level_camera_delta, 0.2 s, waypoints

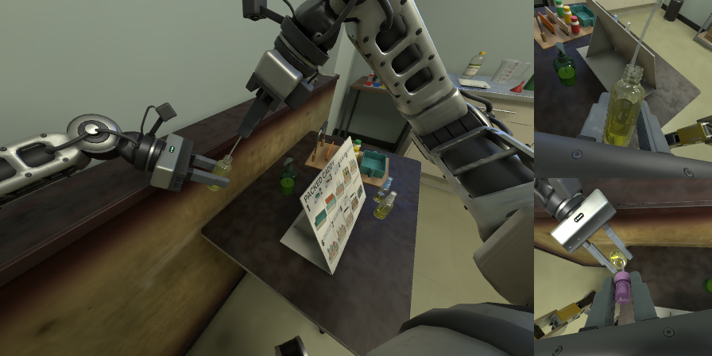R -33 138 293, -55 82 12, 31 7 95, 19. L -97 251 295, 84 52 17, 18 3 -98, 32. Base. Head -19 41. Camera 527, 0 66 75, 100 0 0

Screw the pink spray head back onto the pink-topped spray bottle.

R490515500500500500481 L500500500500500500469 B500500500
